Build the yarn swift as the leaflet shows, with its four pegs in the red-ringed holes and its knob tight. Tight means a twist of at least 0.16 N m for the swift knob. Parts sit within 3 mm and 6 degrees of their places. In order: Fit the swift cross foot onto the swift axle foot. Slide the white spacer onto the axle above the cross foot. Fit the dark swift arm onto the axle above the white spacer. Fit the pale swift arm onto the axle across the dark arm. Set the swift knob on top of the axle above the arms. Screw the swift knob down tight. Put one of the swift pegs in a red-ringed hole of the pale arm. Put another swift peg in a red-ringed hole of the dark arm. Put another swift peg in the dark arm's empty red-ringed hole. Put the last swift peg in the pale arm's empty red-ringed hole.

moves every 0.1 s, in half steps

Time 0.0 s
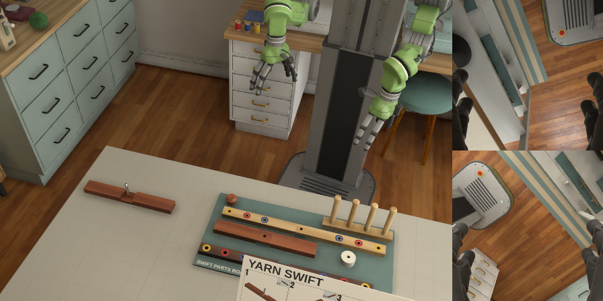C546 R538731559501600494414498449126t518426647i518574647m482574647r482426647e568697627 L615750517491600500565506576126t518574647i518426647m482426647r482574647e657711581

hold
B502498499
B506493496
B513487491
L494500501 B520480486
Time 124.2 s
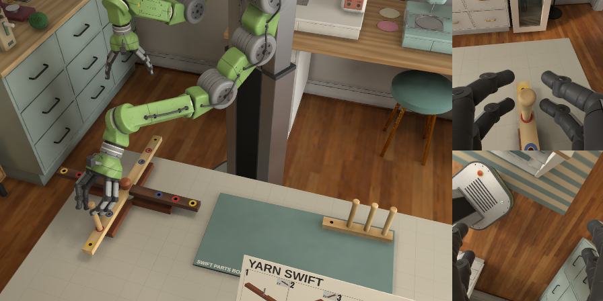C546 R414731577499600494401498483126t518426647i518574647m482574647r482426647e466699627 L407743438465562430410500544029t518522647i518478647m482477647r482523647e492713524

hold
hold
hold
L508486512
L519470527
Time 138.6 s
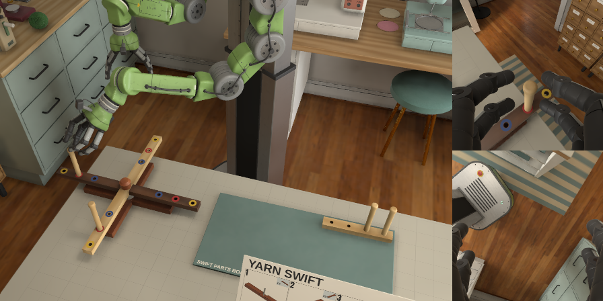C546 R414731577499600494401498483126t518426647i518574647m482574647r482426647e466699627 L385738493434562457445499583029t518522647i518478647m482477646r482523647e499717540

L573466454513488500500
L586470431516482500500
L594474419516478500500
L597476415516476500500
L599476416517474498500
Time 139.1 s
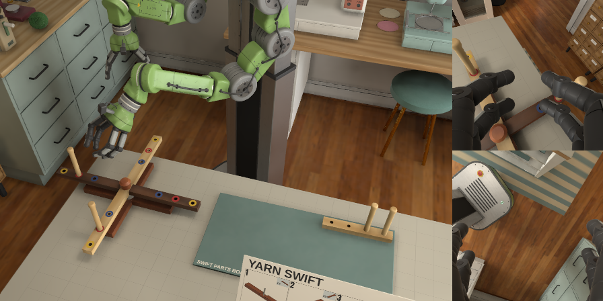C546 R414731577499600494401498483126t518426647i518574647m482574647r482426647e466699627 L406729480439566456434489574029t518522647i518478647m482477646r482523647e508717539

L601476417515472497500
L602476416513472497500
L605480418511470496500
L606480420509470495500
L607482425508470496500
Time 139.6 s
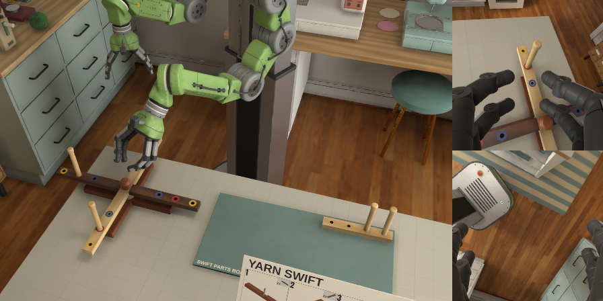C546 R414731577499600494401498483126t518426647i518574647m482574647r482426647e466699627 L435722459452572450417482553029t518522647i518478647m482477646r482523647e513715535

L611482426507468498500
L613484430507468498500
L615486434505468497500
L617488438505468497500
L618492443504468498500
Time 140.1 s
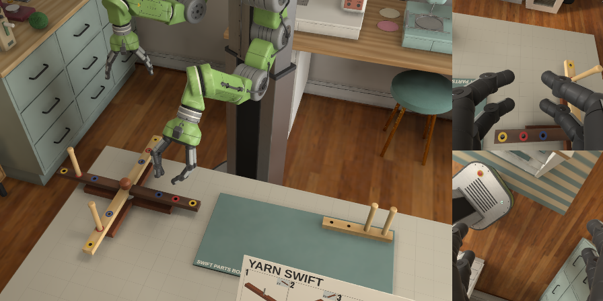C546 R415731577499600494401498483126t518426647i518574647m482574647r482426647e466699627 L464717443467576443406481528029t518522647i518478647m482477646r482523647e517713532

L622496448504470498500
L625500453504468498500
L626502459504468498500
L628506466504468498500
L627512473505468497500
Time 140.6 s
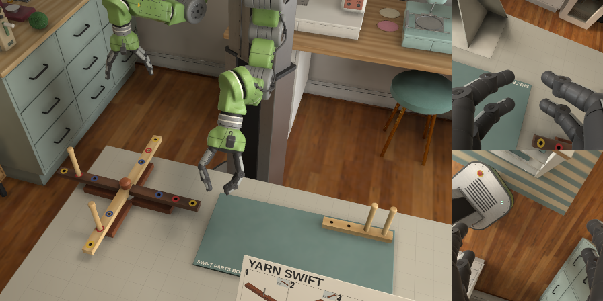C546 R415731577499600494401498483126t518426647i518574647m482574647r482426647e466699627 L497716433483578439402480502029t518522647i518478647m482477646r482523647e522712530

L628516482505468497500
L627520489505468494500
L627524494505466494500
L625526500504466493500
L625530506502466491500
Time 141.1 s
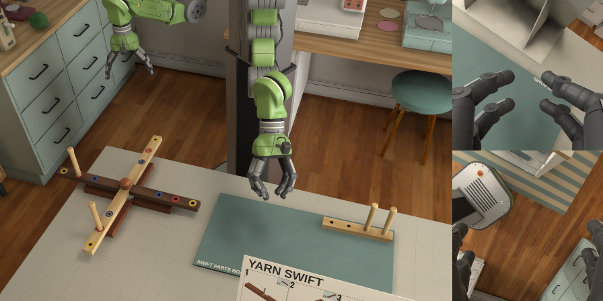C546 R415731577499600494401498483126t518426647i518574647m482574647r482426647e465699627 L527720431500580440404483476029t518522647i518478647m482477646r482523647e527712531

L625532513500466487500
L623534522499466486500
L620538528497466485500
L618540531496464483500
L615542534494464482500
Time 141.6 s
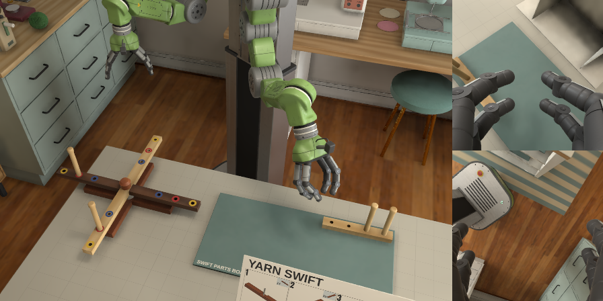C546 R415731577499600494401498483126t518426647i518574647m482574647r482426647e465699627 L562729438528578444416492447029t518522647i518478647m482477646r482523647e529716538

L614544535491466479500
L608548536490470478500
L602548533488472480500
L586546525489478483500
L563542509492486488500
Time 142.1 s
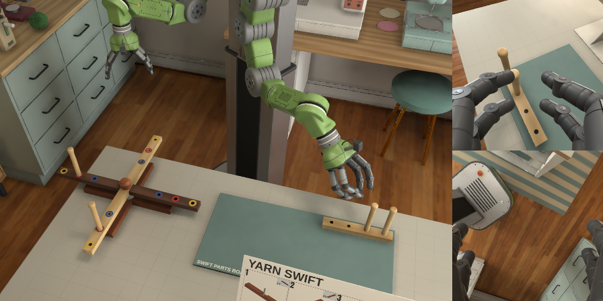C546 R415731577499600494401498483126t518426647i518574647m482574647r482426647e465699627 L589739448553567448431499428029t518522647i518478647m482477646r482523647e528721546

L538532498496492492500
L515518494
hold
hold
hold
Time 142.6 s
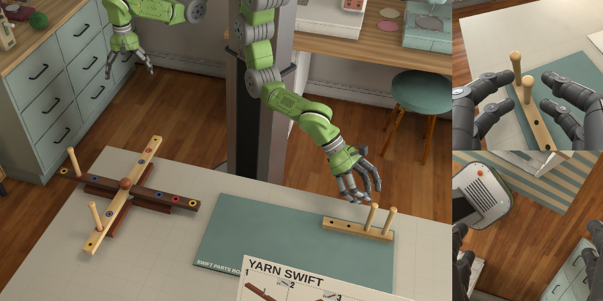C546 R414731577499600494401498483126t518426647i518574647m482574647r482426647e465699627 L594743448557564449434500425029t518522647i518478647m482477646r482523647e528722547

L512518486498500499500
L522534474
L526540469
L523536472
L519528480
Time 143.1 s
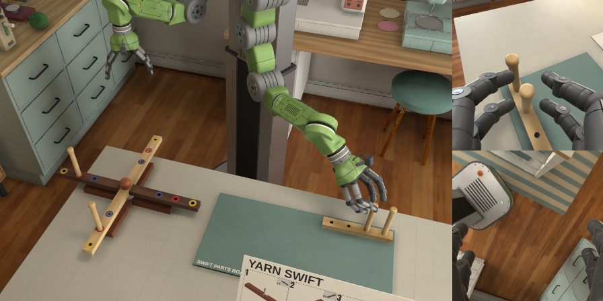C546 R415731577499600494401498483126t518426647i518574647m482574647r482426647e465699627 L599749444558563448434500425029t518522647i518478647m482477646r482523647e530723542

L513522485
L506514490
hold
hold
Lm500508501r500491500
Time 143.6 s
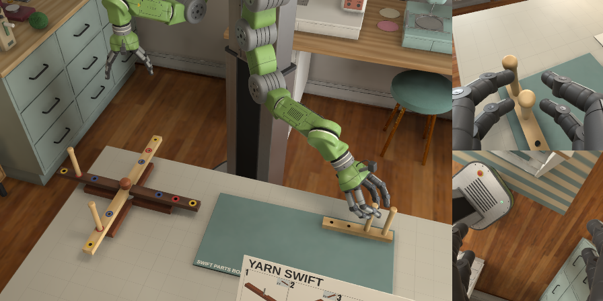C546 R414731577499600494401498483126t518426647i518574647m482574647r482426647e465699627 L601752442558563448434500425029t518522647i518478647m482477646r482523647e531723541

Lm500507502r500493501
Lm500508501r500492501
Lm500509499r500492500
hold
Lm500506499r500494499
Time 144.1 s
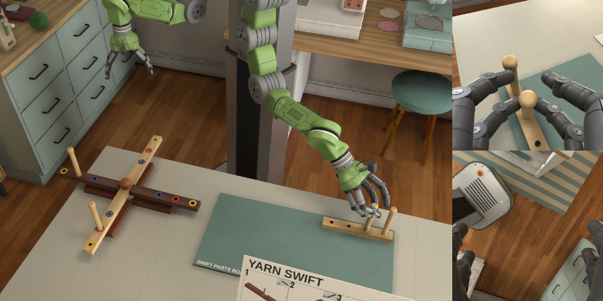C546 R415731577499600494401498483126t518426647i518574647m482574647r482426647e465699627 L601752442558563448434500425029t518522647i518478647m482486648r482514648e531723541

Lm500510498r500491497
Lm500513496r500487495
Lm500514495r500485494
Lm500515494
hold
hold
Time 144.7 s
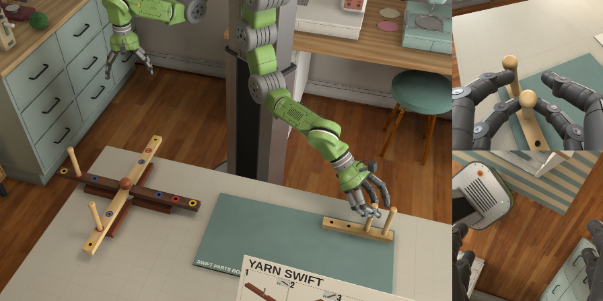C546 R415731577499600494401498483126t518426647i518574647m482574647r482426647e465699627 L601752442558563448434500425029t518522647i518478647m482487648r482513648e531723541

L500480497
L498458496
L483450486500498500500
L462460476
L431466464
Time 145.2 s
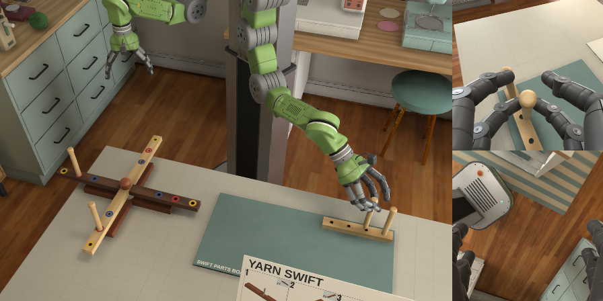C546 R415731577499600494401498483126t518426647i518574647m482574647r482426647e465699627 L599743441558563449434500425029t518522647i518478647m482487648r482513648e531721539

L408472454500498500500
L389478452
L381482455502502501500
L375484463502506501500
L375486471500508500500
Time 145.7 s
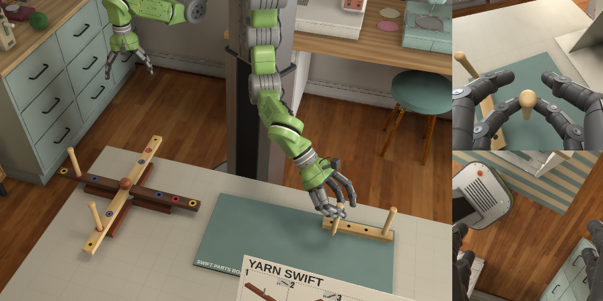C546 R414731577499600494401498483126t518426647i518574647m482574647r482426647e465699627 L573736430558563449434500425029t518522647i518478647m482487648r482513648e528719533

L375486479500510500500
L374486486502514501500
L373486493502516501500
L374488501500518503500
L373490508499518502500
